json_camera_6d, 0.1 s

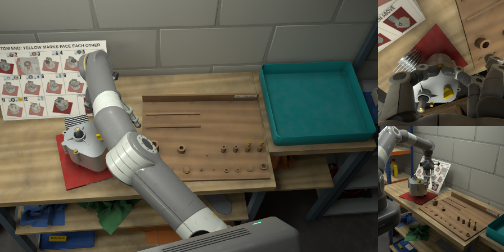R -288 -25 1523, -4 55 84, 90 39 -21, 3, tips 0 -15 158, 30 106 170, 0 12 160, -30 106 170. Base. Camera 1441, 4 -54 -84
{"arm": {"position": [-0.288, -0.025, 1.523], "rotation": [0.438, -0.743, 0.507, 0.898, 0.388, -0.207], "gripper": 0.003, "thumb": [0.000, -0.015, 0.158], "index": [0.030, 0.106, 0.170], "middle": [0.000, 0.012, 0.160], "ring": [-0.030, 0.106, 0.170]}, "base": [0.000, 0.000, 0.000]}

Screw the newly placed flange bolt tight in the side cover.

{"arm": {"position": [-0.288, -0.024, 1.523], "rotation": [0.434, -0.744, 0.507, 0.900, 0.385, -0.206], "gripper": 0.000, "thumb": [0.000, -0.011, 0.156], "index": [0.030, 0.101, 0.173], "middle": [0.000, 0.004, 0.157], "ring": [-0.030, 0.101, 0.173]}, "base": [0.000, 0.000, 0.000]}
